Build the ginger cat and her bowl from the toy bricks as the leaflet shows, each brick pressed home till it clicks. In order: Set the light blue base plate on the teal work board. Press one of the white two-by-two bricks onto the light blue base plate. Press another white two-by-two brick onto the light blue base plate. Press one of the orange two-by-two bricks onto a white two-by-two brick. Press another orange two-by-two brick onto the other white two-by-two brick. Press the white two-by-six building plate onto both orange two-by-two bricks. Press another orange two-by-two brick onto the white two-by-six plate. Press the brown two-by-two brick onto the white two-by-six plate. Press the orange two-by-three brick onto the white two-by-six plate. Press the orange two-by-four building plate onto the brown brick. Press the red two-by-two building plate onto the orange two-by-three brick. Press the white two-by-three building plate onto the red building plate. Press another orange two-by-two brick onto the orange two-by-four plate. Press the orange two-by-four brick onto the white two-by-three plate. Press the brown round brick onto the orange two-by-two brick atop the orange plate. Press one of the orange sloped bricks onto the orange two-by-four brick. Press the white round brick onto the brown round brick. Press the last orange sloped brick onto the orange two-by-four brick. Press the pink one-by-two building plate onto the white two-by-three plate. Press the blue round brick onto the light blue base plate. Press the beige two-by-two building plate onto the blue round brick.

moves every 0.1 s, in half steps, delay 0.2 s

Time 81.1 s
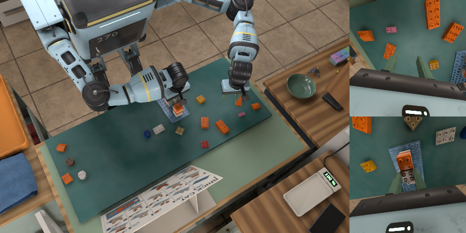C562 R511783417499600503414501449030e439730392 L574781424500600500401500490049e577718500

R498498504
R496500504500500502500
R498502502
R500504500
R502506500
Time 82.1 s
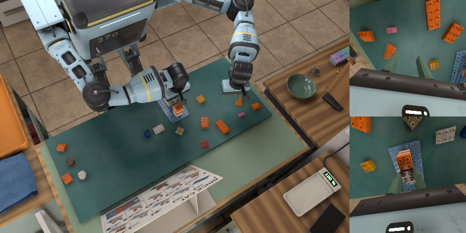C562 R511783417499600503414500449030e439730392 L574781424500600500401500490049e577718500

R500526500
R500530500
hold
hold
hold
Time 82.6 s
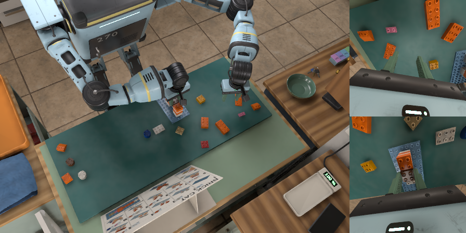C562 R511783417499600502414500449030e439730392 L574781424500600500401500490049e577718500

hold
R500514500e496514500
R500498498e496508498
R500496500e498502500
R498496500
hold
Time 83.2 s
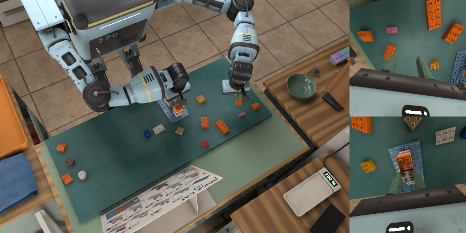C562 R511782417498600503414500449030e439731392 L574781424500600500401500490049e578718500

R496500500
R498502500502500500500
R500504500
R502504498
R502504498
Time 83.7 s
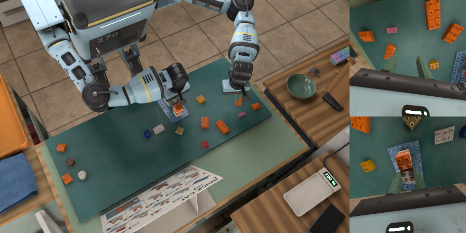C562 R511782417498600504414501449030e439731392 L574781424500600500401500490049e577718500

hold
R502504500
R500512500
R500520500
R500522500
R500522500
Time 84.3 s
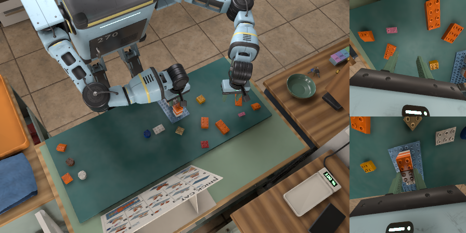C562 R511784417499600504414501449030e439732392 L574781424500600500401500490049e577718500

hold
hold
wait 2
R498524500500500500500
R498526500498500500500
hold
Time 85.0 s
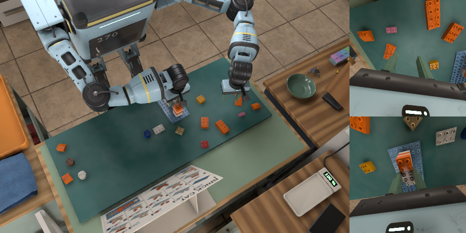C562 R511784417499600503414500449030e439732392 L574781424500600500401500490049e577718500

R500524500
R500514500
R498504500500500500511
R498500500
hold
hold
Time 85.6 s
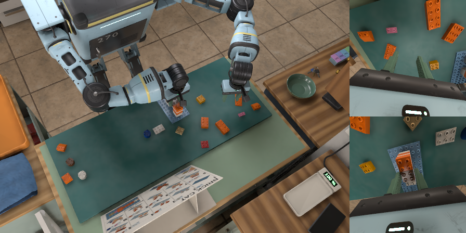C562 R511784417499600503414500449041e439732392 L574781424500600500401500490049e577718500

hold
hold
R500488500 L491504493
R496472496500502502507 L478506482500502500500
R480456481500506500500 L459510467500506500500
R459450463500508500500 L442514452502508500500
